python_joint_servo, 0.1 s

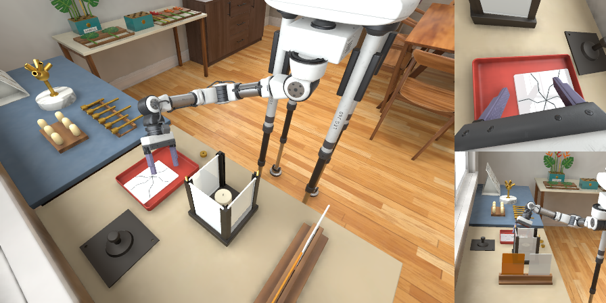R joints 86 66 -71 92 -82 86 -93, 720 -260 46, 35 52 -78, 92 -3 39, 90. Torso joints 537. Base. Camera 995 247 662, -55 -43 -71, -61 79 -1
arm.servo_j([1.498, 1.154, -1.236, 1.599, -1.437, 1.505, -1.621])
arm.gripper.move(0.090)
torso.move(0.537)
base.move(0.000, 0.000, 0.000)

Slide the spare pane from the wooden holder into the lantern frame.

arm.servo_j([1.486, 1.208, -1.198, 1.621, -1.400, 1.529, -1.549])
